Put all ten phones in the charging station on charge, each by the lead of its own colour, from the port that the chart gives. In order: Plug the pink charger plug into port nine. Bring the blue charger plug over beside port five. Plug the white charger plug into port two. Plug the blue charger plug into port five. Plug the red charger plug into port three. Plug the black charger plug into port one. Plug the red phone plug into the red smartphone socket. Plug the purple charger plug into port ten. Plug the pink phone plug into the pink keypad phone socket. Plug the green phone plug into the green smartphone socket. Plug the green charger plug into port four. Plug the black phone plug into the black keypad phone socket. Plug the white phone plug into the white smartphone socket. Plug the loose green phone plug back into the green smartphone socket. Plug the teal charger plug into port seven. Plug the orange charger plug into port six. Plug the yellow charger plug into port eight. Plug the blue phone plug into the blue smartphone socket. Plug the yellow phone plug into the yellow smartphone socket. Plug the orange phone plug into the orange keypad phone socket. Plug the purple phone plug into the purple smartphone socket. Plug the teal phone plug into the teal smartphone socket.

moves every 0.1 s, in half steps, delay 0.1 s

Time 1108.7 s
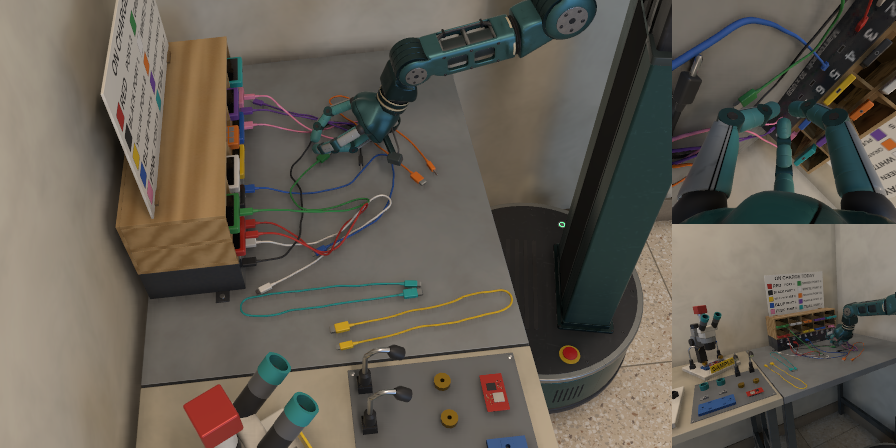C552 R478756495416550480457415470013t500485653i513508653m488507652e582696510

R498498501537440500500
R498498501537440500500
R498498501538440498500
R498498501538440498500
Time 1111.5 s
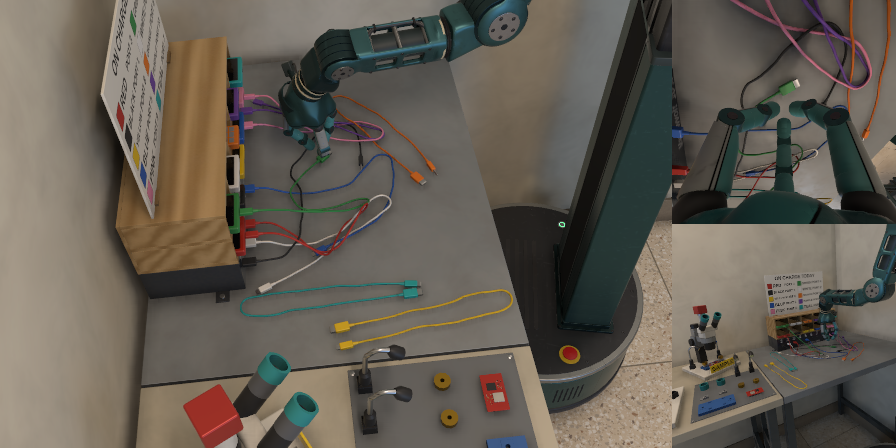C552 R476754493508599511599493487016t500485653i517510652m488507652e552691503

Ri506503500
Ri506504501
Ri507504501
Ri506504501
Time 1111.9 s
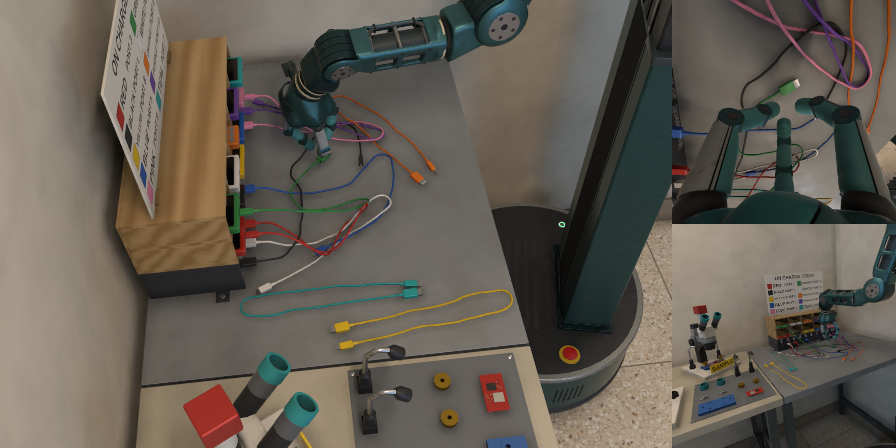C552 R476754493508599511599493487020t500485653i523513652m488507652e552691503

hold
hold
hold
R499516504504504499500
R496534507507506498500
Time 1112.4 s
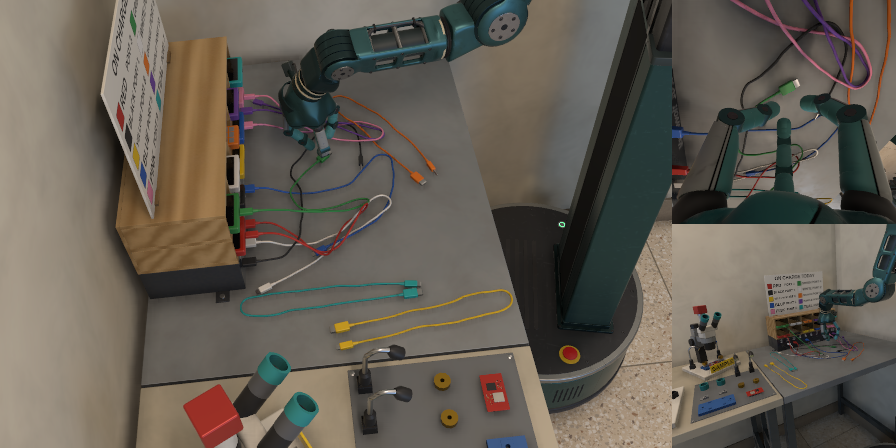C552 R476756494509599512599493485023t500485653i527515653m488507652e552691502

R493542509509506496500
R492540508506506500500
R496532505496504505500
R501524504488502511500
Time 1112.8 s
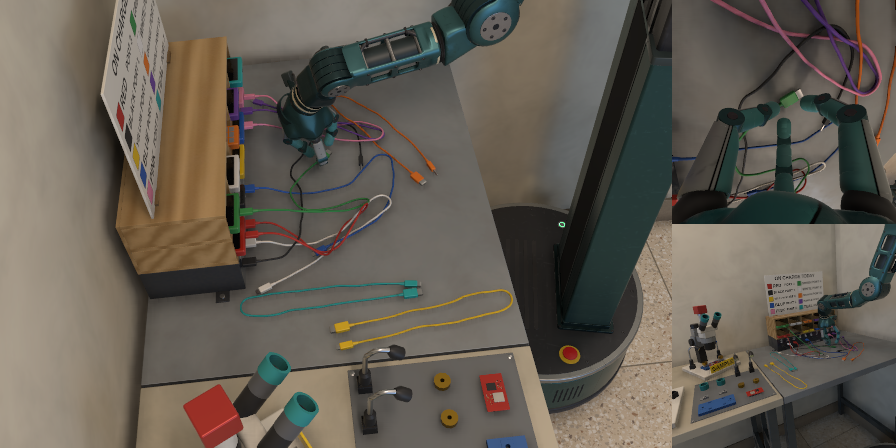C552 R475764495509598515598493481023t500485653i527515653m488507652e549690501

R503516503
R501510502496500505500
R500508500
R500508500i500500499
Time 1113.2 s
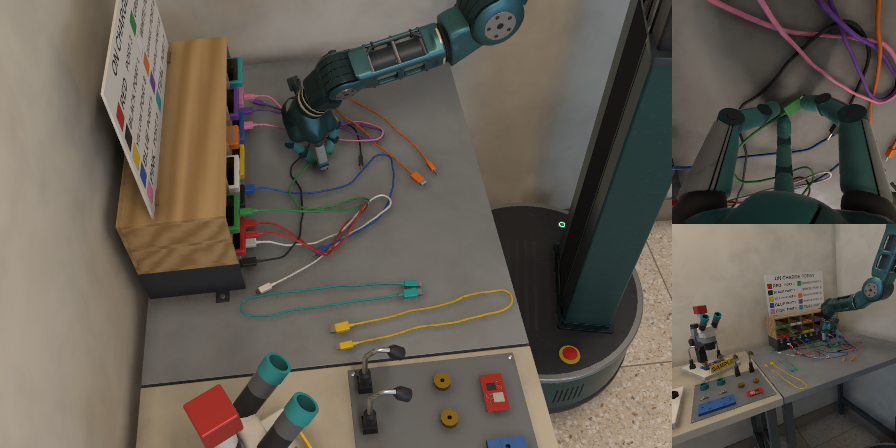C552 R475766496505599511598497481024t500485653i527516652m488507652e551691503

hold
Ri499499500
Ri498499500
Ri497498501
hold
Ri495497501
hold
Ri497498501
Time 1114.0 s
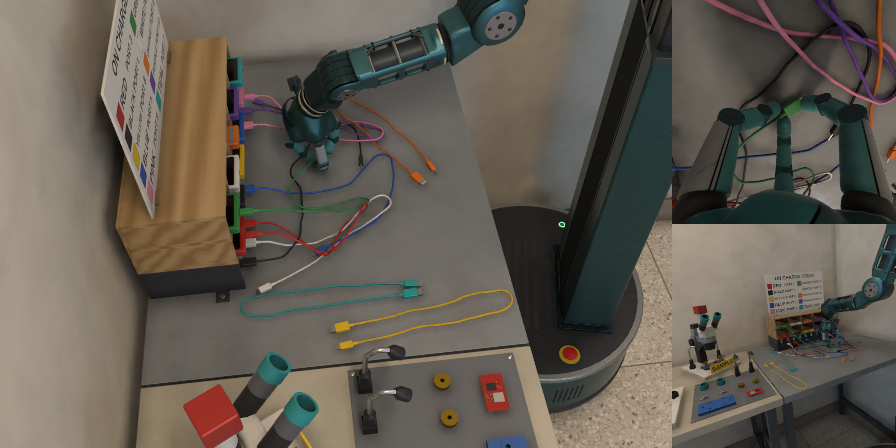C552 R475766496505599511598497481023t500486653i526515653m488507652e551691502

R499508498498500499500
Rt500506500m505497500
hold
hold
Rt500505499
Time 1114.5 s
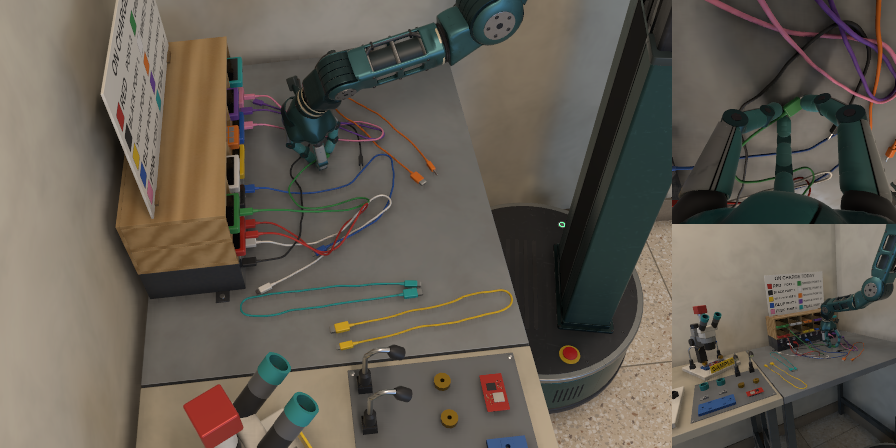C552 R475766496506599511598496481019t500489653i527516654m491505653e550691502

Rt500507498i497498500m504498499
Rt500509497m506497498
R502510501t500510495m507496497
Rt500511494m509495496
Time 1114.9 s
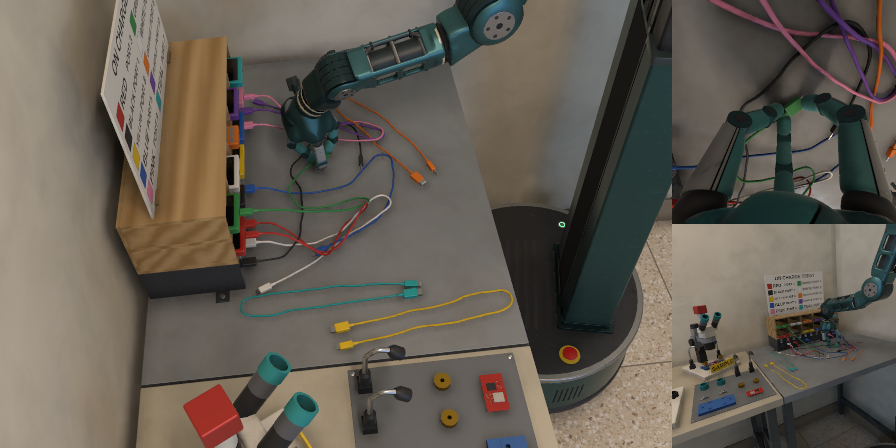C552 R475766496506599511598496481017t500491654i528516654m491505654e550691502

Rt500510493m509495495
hold
hold
hold
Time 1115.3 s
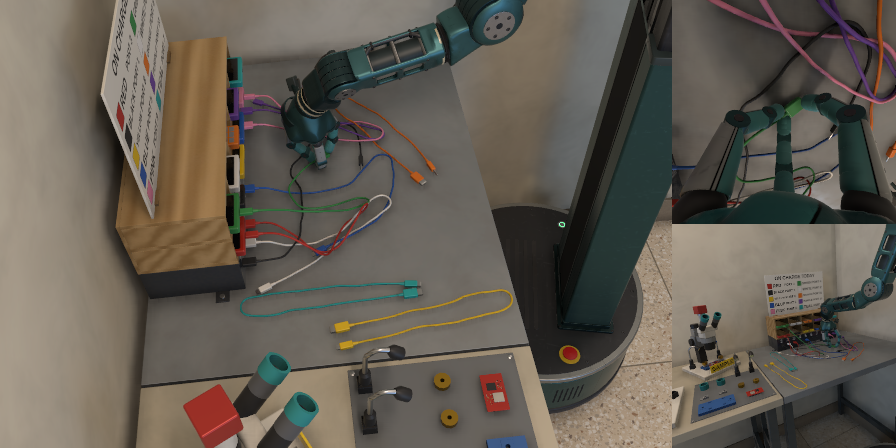C552 R475766496506599511598496481017t500491652i528516654m492505653e550691502

R502500501501500498500
R502492501503500497500
R499480498510500493500t500500501m501499499
R497472497516500488500m502499498
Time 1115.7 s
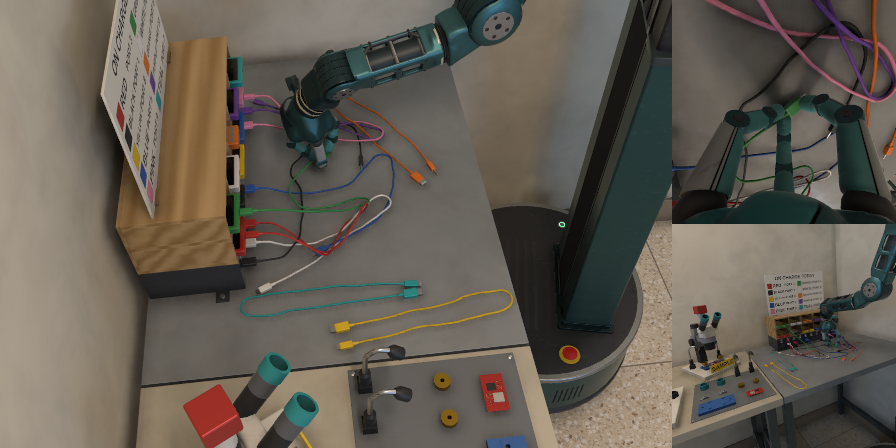C552 R475764496509599514598494481015t500491652i525514654m491505653e549690502

R499478498511500491500t500501501m504498497
R500492500t500503500m506496496
Rt500504499m507496496
Rt500506498m508496497
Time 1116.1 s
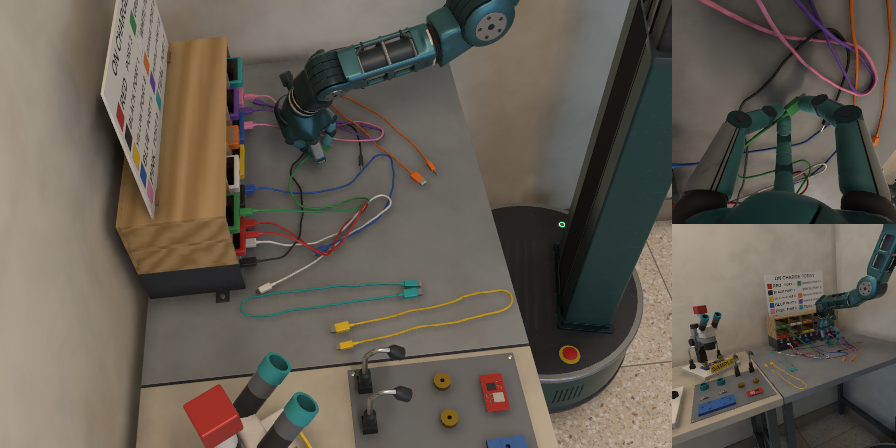C552 R475761496513597519598491481014t500491654i525514654m492504652e546689500

hold
hold
hold
hold
hold
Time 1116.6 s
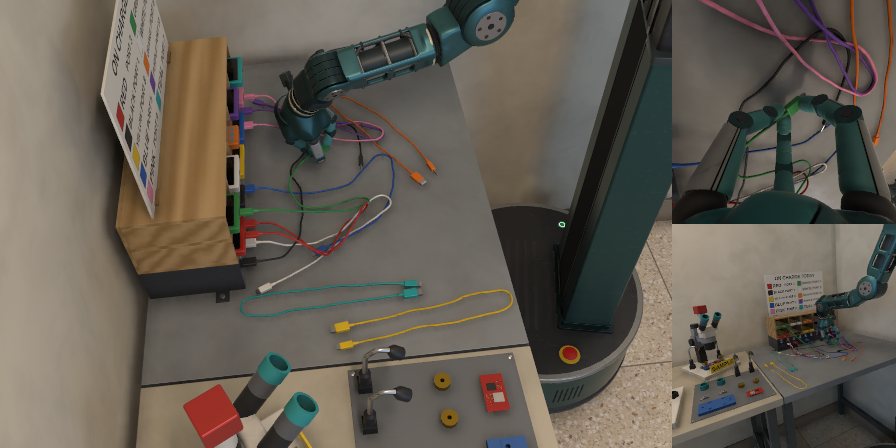C552 R475761496513597519598491481014t500491654i525514654m493504653e546689500

Rt500501498i494497499m499500500
Rt500499498i493496499
Rt500498498i493496499
Rt500501497i492495498m501499499
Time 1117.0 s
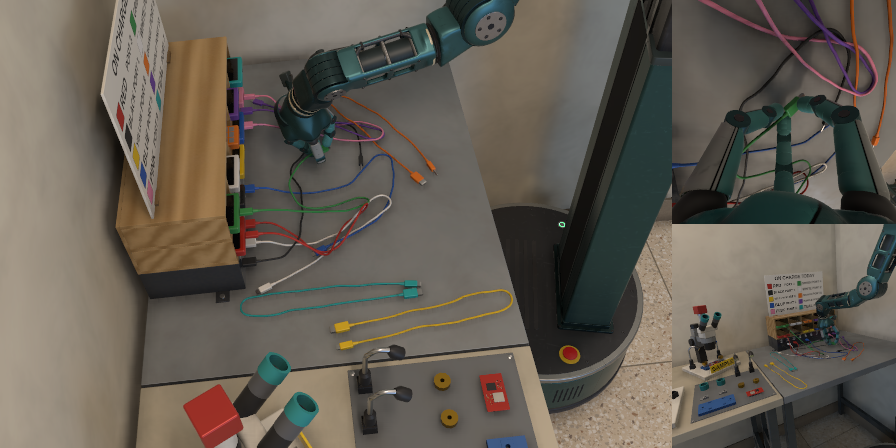C552 R475761496513597519598491481014t500489653i523513654m492505653e546689500

Rt500503497m502499498
Rt500505498m504498498
Rt500507500m505497498
hold
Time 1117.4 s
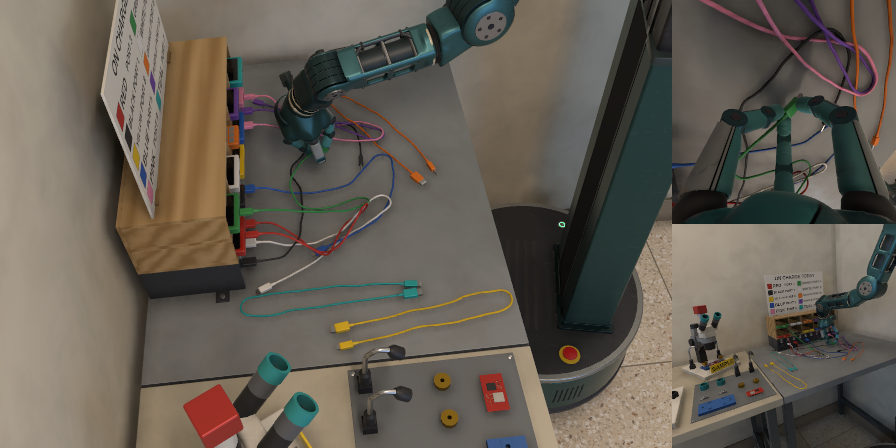C552 R475761496513597519598491481013t500491652i522513655m491505653e546689500

hold
Rt500500499m503499499
Rm504498498
Rm505497498
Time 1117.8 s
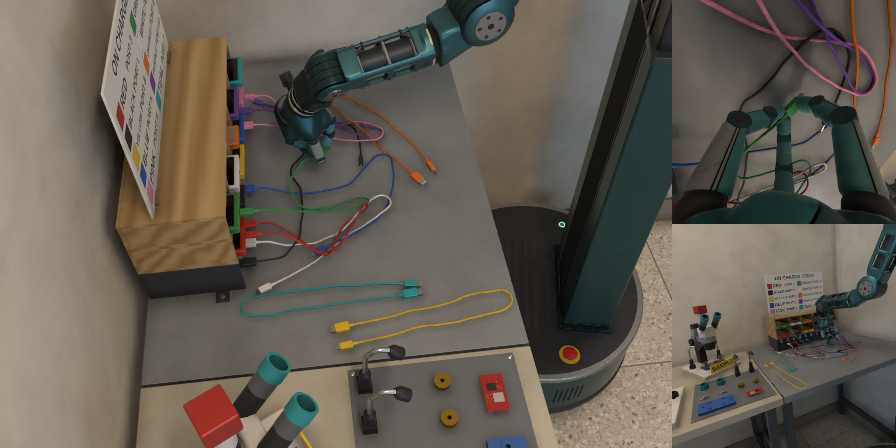C552 R475761496513597519598491481013t500491653i522513655m492505653e546689500

R501496498m506497497
R499480496495506505500t500503498m507496496
R498462493484514512500m507496496
R496460493472528519500
